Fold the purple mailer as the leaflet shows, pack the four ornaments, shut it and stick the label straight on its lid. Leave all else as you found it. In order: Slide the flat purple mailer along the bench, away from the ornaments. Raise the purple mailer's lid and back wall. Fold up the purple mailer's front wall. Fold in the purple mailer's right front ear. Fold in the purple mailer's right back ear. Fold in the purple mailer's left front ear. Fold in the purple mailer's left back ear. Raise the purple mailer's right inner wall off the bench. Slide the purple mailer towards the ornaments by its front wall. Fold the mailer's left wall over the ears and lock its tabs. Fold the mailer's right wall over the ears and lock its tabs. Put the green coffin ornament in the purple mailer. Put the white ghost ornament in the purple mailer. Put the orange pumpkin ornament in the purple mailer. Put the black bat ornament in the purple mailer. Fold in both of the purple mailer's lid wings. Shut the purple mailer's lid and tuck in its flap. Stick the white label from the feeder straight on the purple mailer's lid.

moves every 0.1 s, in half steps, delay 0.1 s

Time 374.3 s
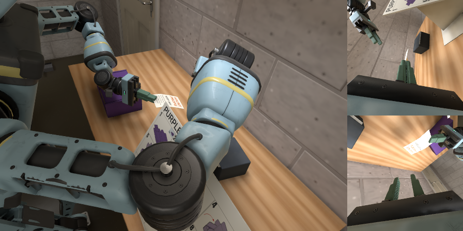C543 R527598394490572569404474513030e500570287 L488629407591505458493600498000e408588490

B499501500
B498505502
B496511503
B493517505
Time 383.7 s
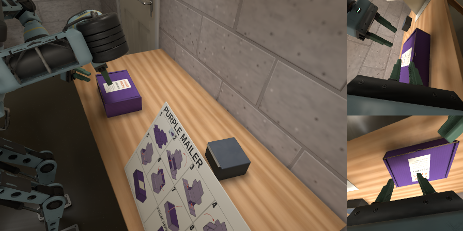C543 R437633442524596512458499591064e460557372 L410642462593518468478597490028e318593532

R500500500 Le496502499
hold
hold
hold
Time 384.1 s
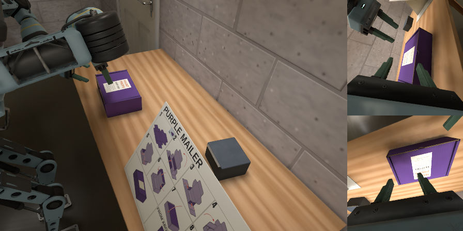C543 R438631441524596511458500591064e461556371 L409640463593517467478597489064e314592532

hold
hold
hold
hold
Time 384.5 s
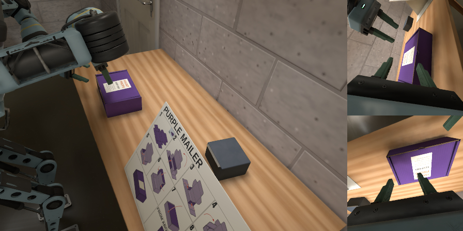C543 R438631441524596511458500591064e461556371 L409640463593517467478597489064e314592532

hold
hold
hold
hold
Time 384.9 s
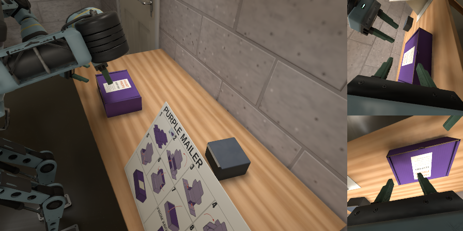C543 R438631441524596511458500591064e461556371 L409640463593517467478597489064e314592532

done
